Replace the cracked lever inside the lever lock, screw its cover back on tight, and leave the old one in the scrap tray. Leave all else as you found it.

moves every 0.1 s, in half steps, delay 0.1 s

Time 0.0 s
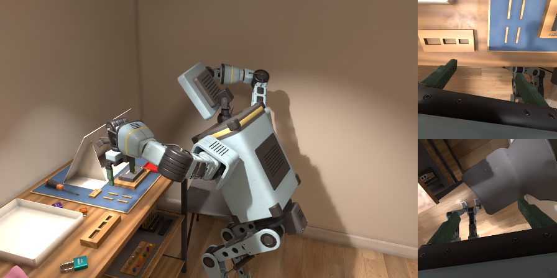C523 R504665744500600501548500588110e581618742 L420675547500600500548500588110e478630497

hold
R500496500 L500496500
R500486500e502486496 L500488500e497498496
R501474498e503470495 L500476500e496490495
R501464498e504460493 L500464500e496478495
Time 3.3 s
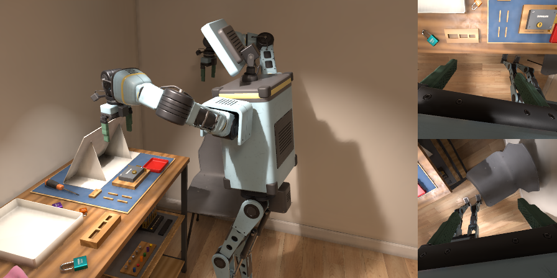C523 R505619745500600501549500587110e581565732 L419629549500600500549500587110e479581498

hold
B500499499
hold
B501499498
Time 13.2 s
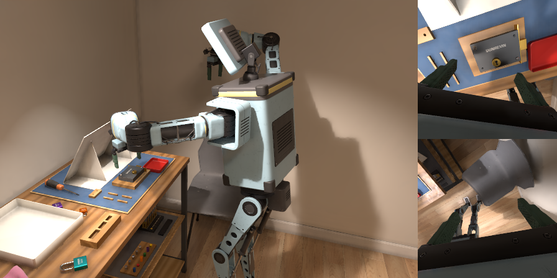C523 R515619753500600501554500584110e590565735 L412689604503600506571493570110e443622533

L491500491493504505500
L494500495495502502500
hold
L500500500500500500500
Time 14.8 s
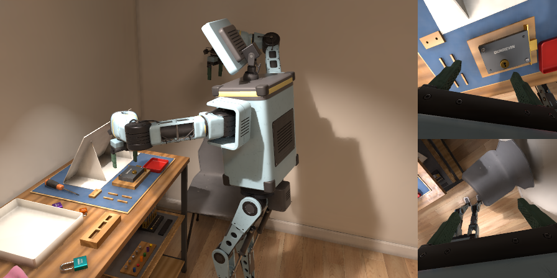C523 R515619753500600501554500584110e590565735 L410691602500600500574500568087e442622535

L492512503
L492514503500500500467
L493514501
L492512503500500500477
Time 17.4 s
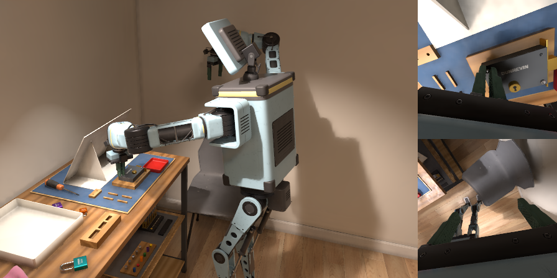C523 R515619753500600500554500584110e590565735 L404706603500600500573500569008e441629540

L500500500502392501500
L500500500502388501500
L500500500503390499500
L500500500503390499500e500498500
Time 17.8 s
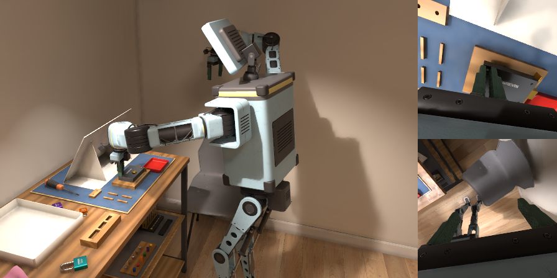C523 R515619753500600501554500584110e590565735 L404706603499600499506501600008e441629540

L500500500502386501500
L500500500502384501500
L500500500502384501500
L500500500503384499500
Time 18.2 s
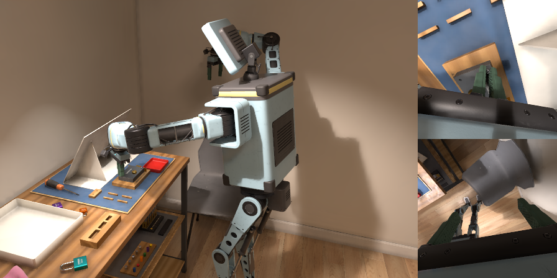C523 R515619753500600500554500584110e590565735 L404706603500600499428500569008e441629541

L502500501503384499500e501498498
L502500501502384501500
L502500501502384501500
L502500501502384501500
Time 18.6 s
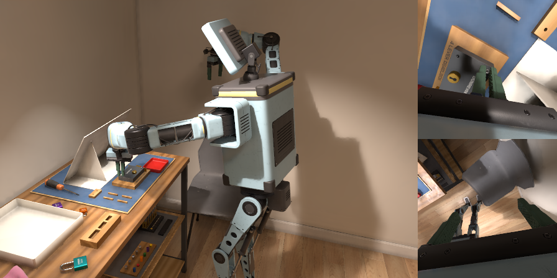C523 R515619753500600501554500584110e590565735 L404706603500600500401500488008e441630540

L502500501503384499500
L502500501503382499500e500498500
L502500501503382499500
L502500501501384498500
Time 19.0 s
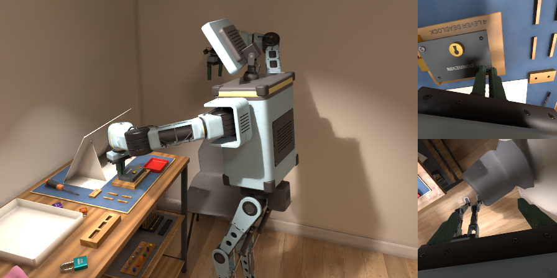C523 R515619753500600501554500584110e590565735 L404706603500600500448500415008e441630540

L502500501501386498500
L502500501502388501500
L502500501502388501500e501498498
L502500501503388499500
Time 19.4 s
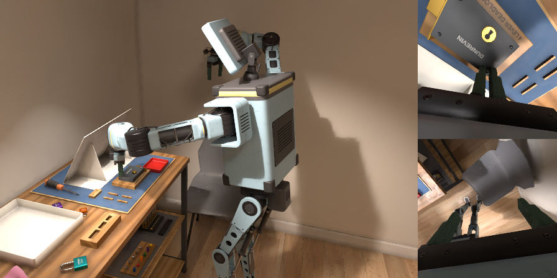C523 R515619753500600500554500584110e590565735 L404706603500600500532500405008e441631540

L502500501503390499500
L502500501503390499500
L502500501503394499500
L502500501503406499500
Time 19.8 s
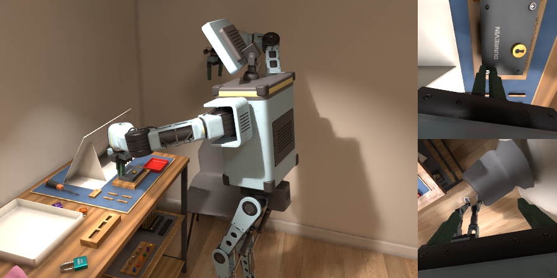C523 R515619753500600500554500584110e590565735 L404706603500600500592500462008e442632540

L501500503500432500510e497496501
L501500503500466500508
hold
hold
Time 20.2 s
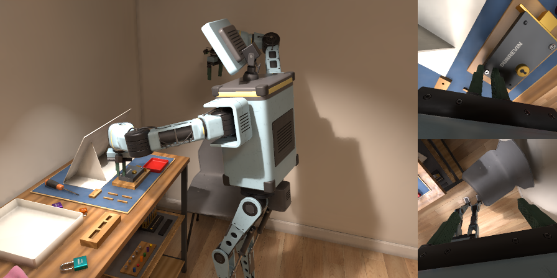C523 R515619753500600500554500584110e590565735 L404706604500600500599500512016e441632540

L498500499500522500500
L501500498498566499500
L500500500498600499500
L500500500498610499500
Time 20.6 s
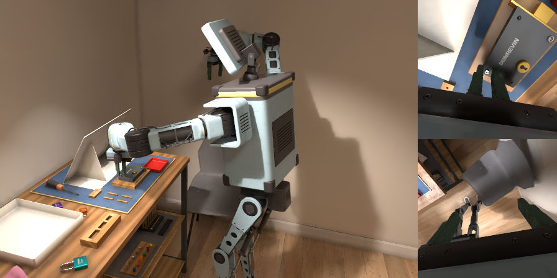C523 R515619753500600501554500584110e590565735 L404706603500600500599500489016e441632540

L500500500500612500500
L500500500499612502500e500492500
L500500500497612501500
L500498500498614499500
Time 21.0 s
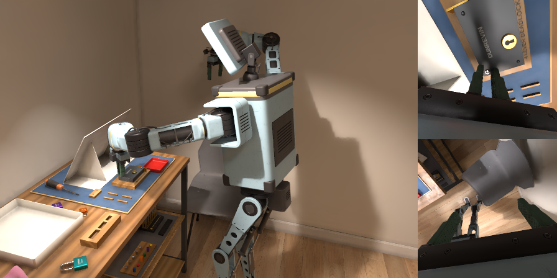C523 R515619753500600500554500584110e590565735 L404706603500600500558500418016e441631540

L501502498498614499500
L498500499499616502500
L500500500497616501500
L501500498498616499500e498492504
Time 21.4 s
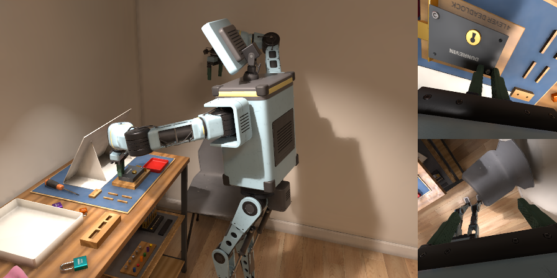C523 R515619753500600501554500584110e590565735 L404706604500600500474500404016e441631540

L500500500498616499500
L498500499498616499500
L500502500498618499500
L500500500500618500500
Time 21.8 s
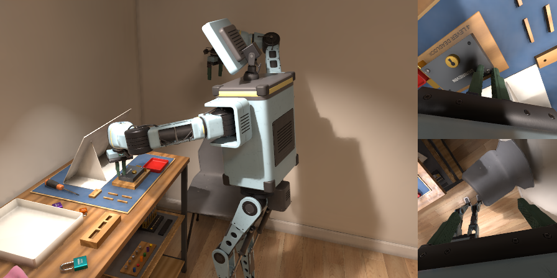C523 R515619753500600500554500584110e590565735 L404706603501600499408500460016e441630540

L500500500499616502500
L500500500497616501500e497492501
L500500500498616499500
L500500500498616499500
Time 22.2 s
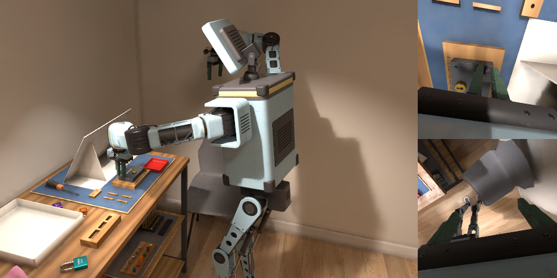C523 R515619753500600501554500584110e590565735 L404706603500600499411500546016e441629540

L498498499498616499500
L500500500498614499500
L500500500500612500500
L500500500500612500500e500492500
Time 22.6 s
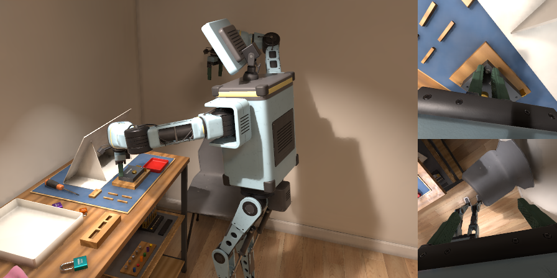C523 R515619752500600501554500584110e590565735 L404706603500600500480500598016e441629540

L500500500497610501500
L499500502497600501500
L503502499498584499484
L500500500500550500500
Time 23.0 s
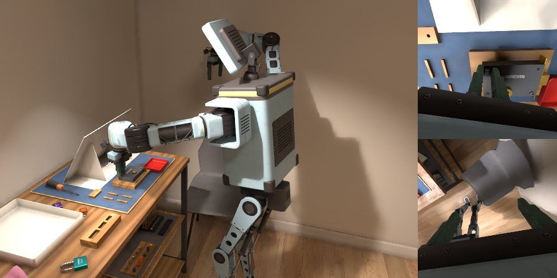C523 R515619753500600500554500584110e590565735 L404706604500600500558500582016e441628540

L500500500500518500500
hold
hold
hold
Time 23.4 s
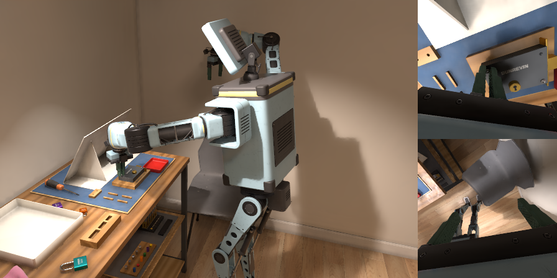C523 R515619753500600501554500584110e590565735 L404706603500600500575500566008e441628540

L500500500500452500500
L500500500502406501500
L500500500502390501500e500498500
L500500500503390499500
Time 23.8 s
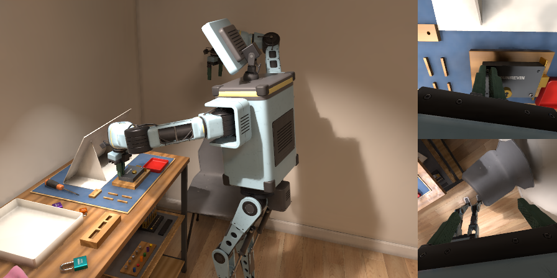C523 R515619753500600501554500584110e590565735 L404706603499600500537500593008e441629540

L500500500503390499500
L500500500503388499500
L500500500502386501500
L500500500502386501500e500498500
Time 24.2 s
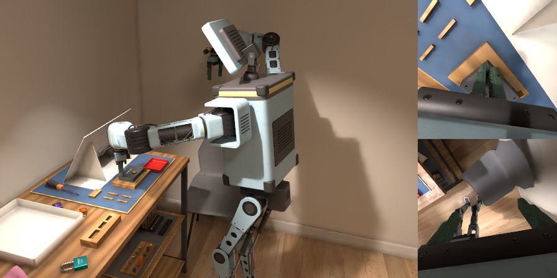C523 R515619753500600500554500584110e590565735 L404706603500600500454500589008e441629540

L500500500502384501500
L500500500503384499500
L500500500503384499500
L500500500502382501500e500498500
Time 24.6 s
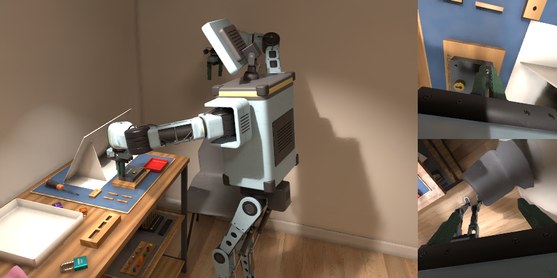C523 R515619753500600500554500584110e590565735 L404706603500600500402500521008e441630540

L500500500502382501500
L500500500502384501500
L502500501502384501500
L502500501503384499500
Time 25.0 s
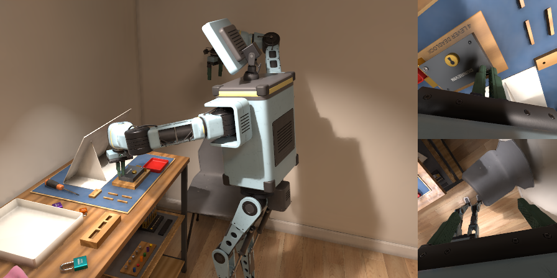C523 R515619753500600500554500584110e590565735 L404706603500600500422500437008e441630540

L502500501503384499500e498498499
L502500501503384499500
L502500501501386498500
L502500501501388498500
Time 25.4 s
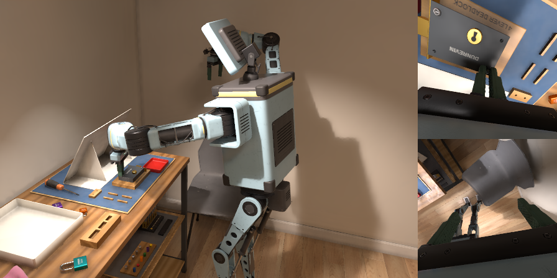C523 R515619753500600500554500584110e590565735 L404706603500600500500500400008e441630540

L502500501502388501500
L502500501502388501500
L502500501503390499500e500498500
L502500501503390499500
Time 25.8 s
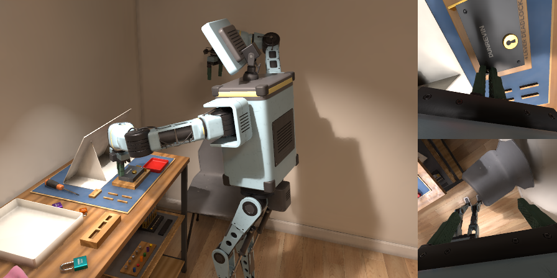C523 R515619753500600501554500584110e590565735 L404706603500600500576500435008e441632540

L501500503503394499500
L501500503503406499500
L501500503502432501510
L502500501500466500508
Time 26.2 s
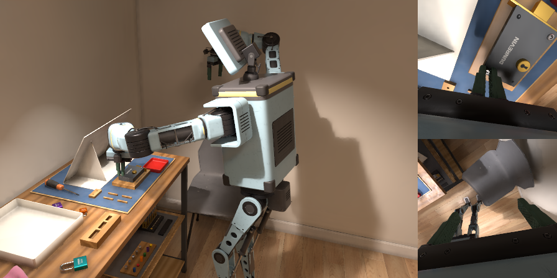C523 R515619752500600500554500584110e590565735 L404706603500600500600500503008e442632539

hold
hold
L498500499500522500500
L498500499500566500500
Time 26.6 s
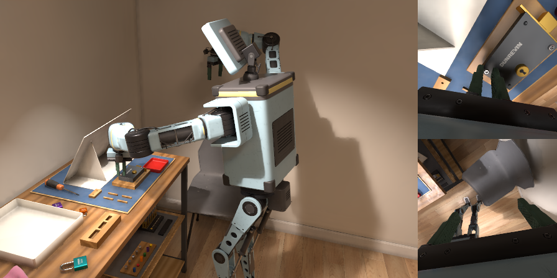C523 R515619753500600501554500584110e590565735 L404706603500600500600500510016e442632540

L500500500498600499500e499492502
L500500500498610499500
L499498502500610500500
L500500500499610502500
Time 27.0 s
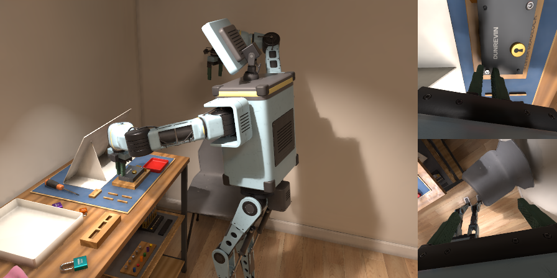C523 R515619753500600501554500584110e590565735 L404706603501600500580500441016e441631540

L500500500497612501500
L500500500497614501500
L500500500498616499500e497492501
L498500499498616499500
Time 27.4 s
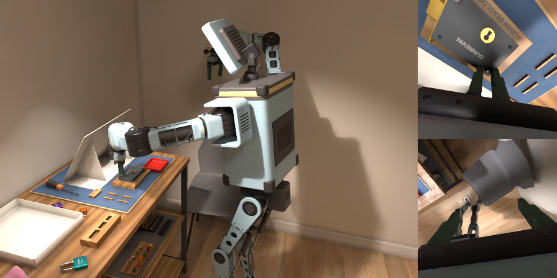C523 R515619753500600501554500584110e590565735 L404706603500600500507500400016e441631540

L500500500498616499500
L500498500500616500500
L500500500500618500500
L500500500497618501500e499492502
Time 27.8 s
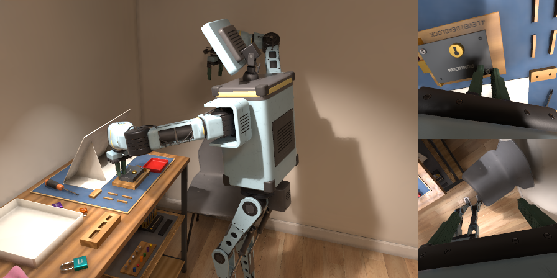C523 R515619753500600501554500584110e590565735 L404706603501600500427500432016e441630540

L500500500497616501500
L500500500498616499500
L501502498498616499500
L500500500498616499500
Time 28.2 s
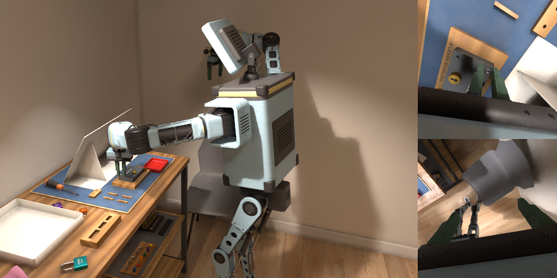C523 R515619753500600500554500584110e590565735 L404706604500600499401500515016e441630540

L500500500498616499500
L500500500500616500500e500492500
L500500500500616500500
L500498500497614501500
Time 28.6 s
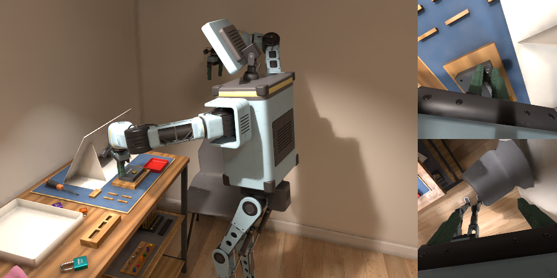C523 R515619753500600501554500584110e590565735 L404706603500600500449500586016e441629540

L500502500497612501500
L500500500498612499500
L500500500498610499500
L500500500498600499500
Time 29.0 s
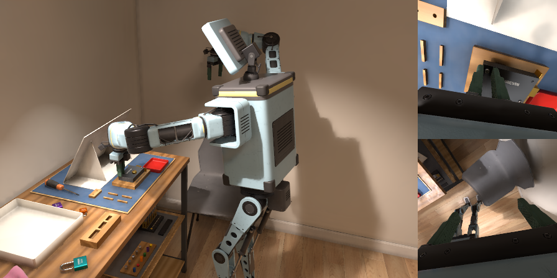C523 R515619753500600501554500584110e590565735 L404706603500600500532500595016e441629540

L500500500500584500484e497492501
L500500500500552500500
hold
hold
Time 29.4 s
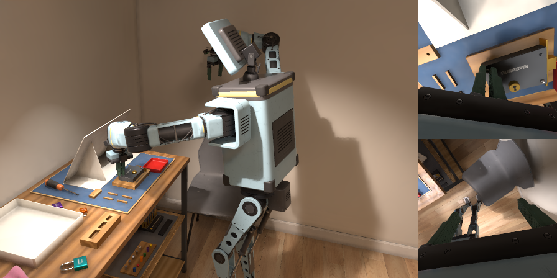C523 R515619753500600500554500584110e590565735 L404706603500600500575500567008e441628540

hold
hold
L500500500500452500500
L500500500500406500500
L500500500502392501500
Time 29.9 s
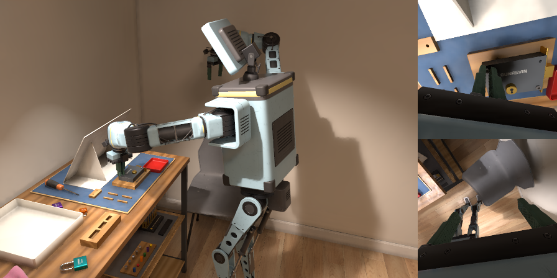C523 R515619753500600501554500584110e590565735 L404706603500600500556500583008e441628540

L500500500502390501500
L500500500503388499500
L500500500503388499500e500496500
L500500500502388501500
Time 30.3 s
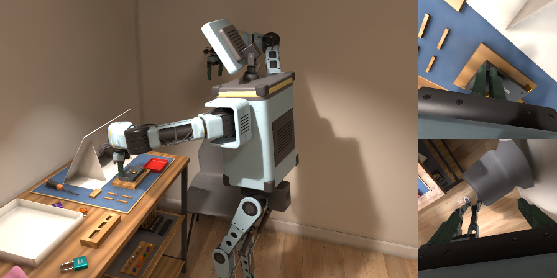C523 R515619753500600501554500584110e590565735 L404706603500600500475500597008e441629540

L500500500502386501500
L500500500502384501500
L500500500502382501500
L500500500502384501500
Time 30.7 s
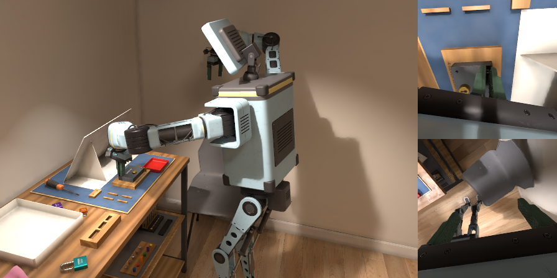C523 R515619753500600500554500584110e590565735 L404706603500600499409500542008e441629540

L500500500503384499500e500498500
L500500500503382499500
L502500501502384501500
L502500501502384501500
